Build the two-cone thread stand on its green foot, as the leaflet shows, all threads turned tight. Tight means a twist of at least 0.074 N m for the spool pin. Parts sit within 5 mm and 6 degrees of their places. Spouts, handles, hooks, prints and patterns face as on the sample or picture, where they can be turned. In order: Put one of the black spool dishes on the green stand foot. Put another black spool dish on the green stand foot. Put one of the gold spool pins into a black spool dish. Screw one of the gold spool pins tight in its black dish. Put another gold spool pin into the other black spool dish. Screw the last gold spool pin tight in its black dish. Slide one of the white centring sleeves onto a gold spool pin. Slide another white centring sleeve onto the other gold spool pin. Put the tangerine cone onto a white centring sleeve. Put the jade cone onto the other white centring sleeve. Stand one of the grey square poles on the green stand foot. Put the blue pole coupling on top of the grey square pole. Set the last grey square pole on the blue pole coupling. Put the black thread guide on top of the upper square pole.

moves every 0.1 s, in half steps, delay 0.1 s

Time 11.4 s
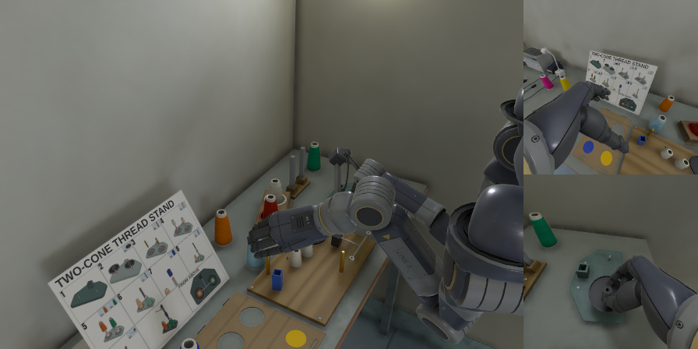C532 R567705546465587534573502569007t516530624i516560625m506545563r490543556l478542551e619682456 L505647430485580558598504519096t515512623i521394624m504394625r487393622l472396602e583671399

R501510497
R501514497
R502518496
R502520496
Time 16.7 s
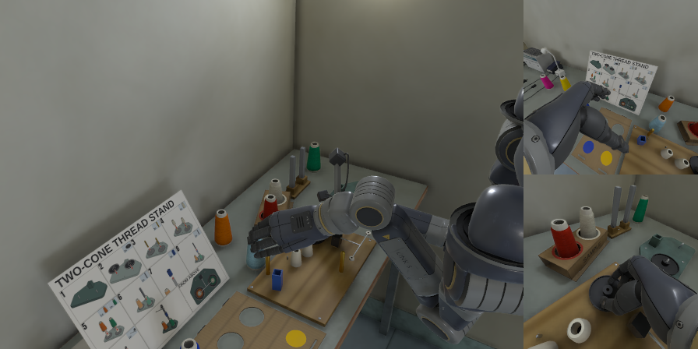C532 R533715514450587502504500600016t516524624i515567625m507544574r490541566l479539559e627683450 L505647429485580558598504519096t515512623i521394624m504394625r487393622l472396602e583671399

Rt499505500i500495500
Rt499505500i500499500
Rt499505500
Rt499506500
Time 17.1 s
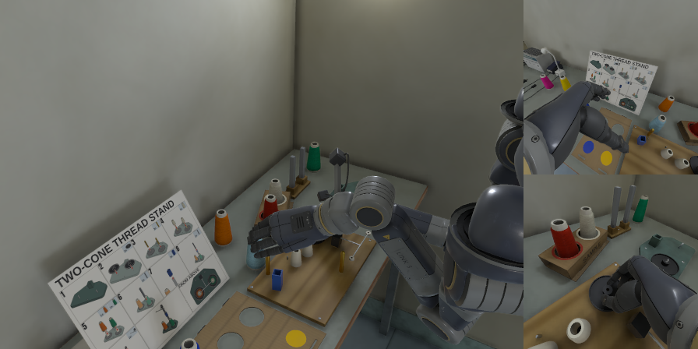C532 R533715514450587502504500600009t516529625i515563626m507544574r490541566l479539559e627683450 L505647429485580558598504519096t515512623i521394624m504394625r487393622l472396602e583671399

Rt499502499i500497499
Rt500506498i502489497m500500499r500500499l500501499
R501498497t500512496i502483495m500500497r500500497l501500497
R501486497t500514495i502484495l501500497
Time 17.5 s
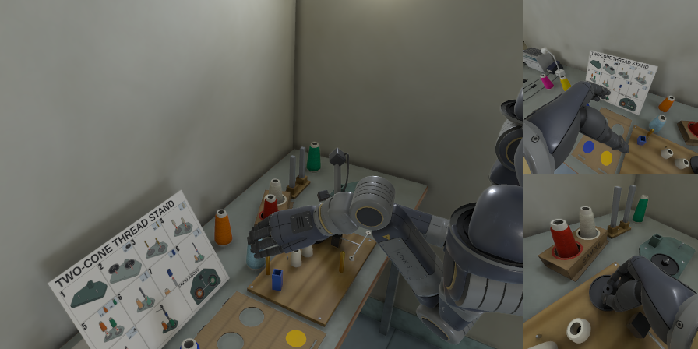C532 R533715514450587502504500600007t516531624i516563625m507544573r490541565l479539559e627683450 L505647429485580558598504519096t515512623i521394624m504394625r487393622l472396602e583671399

R499474498t500510497i501491497m500500497r500500497l501500497
R500466500t501508498i501493498m500500497r500500497l501500498
R502468499m500500497l500500498
R502480499m500500497r500500497l500500498
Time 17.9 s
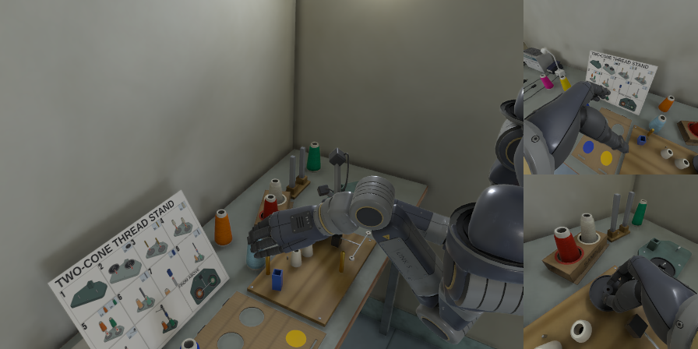C532 R533710514450587502504500600007t515531624i515562625m507544569r490541561l479539555e626683450 L505647429485580558598504519096t515512623i521394624m504394625r487393622l472396602e583671399

Rm500500497l500501498
hold
Rm500500497r500501498l500501499
R503494501
R512480509500504500500
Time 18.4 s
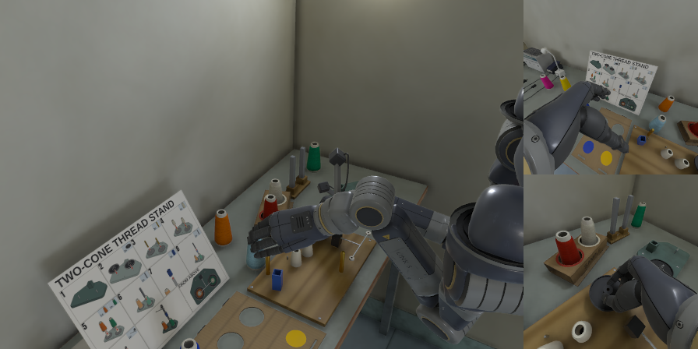C532 R533708514450587502504500600007t515531624i515562625m507544566r490541558l479540553e626683451 L505647429485580558598504519096t515512623i521394624m504394625r487393622l472396602e583671399

R525466523500510500500r499501499l500501499
R541462543501518502500
R553466560501524502500
R562474568500526500500
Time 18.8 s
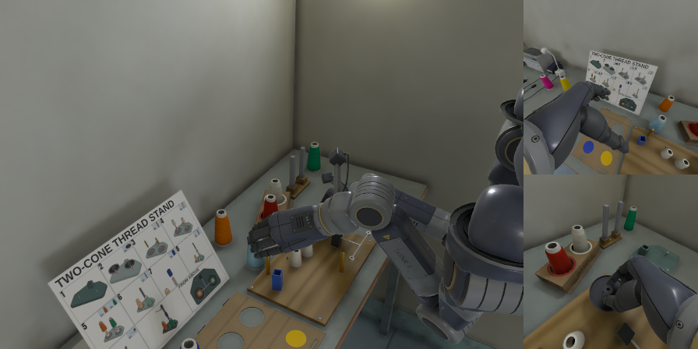C532 R538703520450587506512500599007t515531624i515562625m507544564r490542557l478541552e625683451 L505647429485580558598504519096t515512623i521394624m504394625r487393622l472396602e583671399

R563480570500528500500
R563484570500528500500
R565488569500528500500
R565492569500528500500
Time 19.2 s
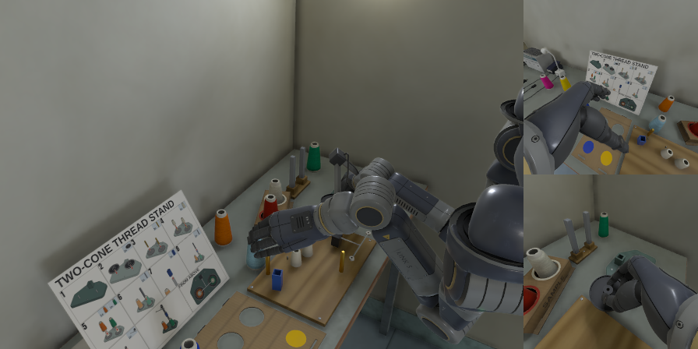C532 R551698535452586516532500595007t515531624i515562625m507544564r490542557l478541552e623682453 L505647430485580558598504519096t515512623i521394624m504394625r487393622l472396602e583671399

R563496570500528500500
R563500570500530500500
R563502570501530502500
R563506570501528502500t502509498i501492498m500501499
